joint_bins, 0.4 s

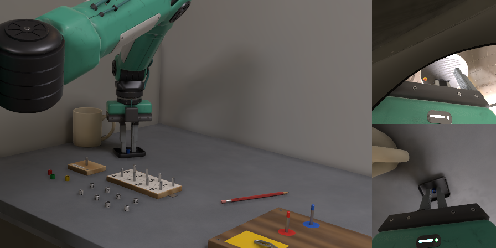R joints -66 137 25 69 129 -57 4, 666 -518 881, -1 -1 -100, -1 -100 1, 15. L joints 8 34 -41 129 32 -108 55, 350 178 737, 0 0 -100, 0 -100 0, 110. Torso joints 622. Camera -870 -230 1325, 93 -27 -23, -26 -96 5

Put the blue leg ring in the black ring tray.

132 127 128 130 127 126 129 56 128 128 128 128 128 128 128 255 128
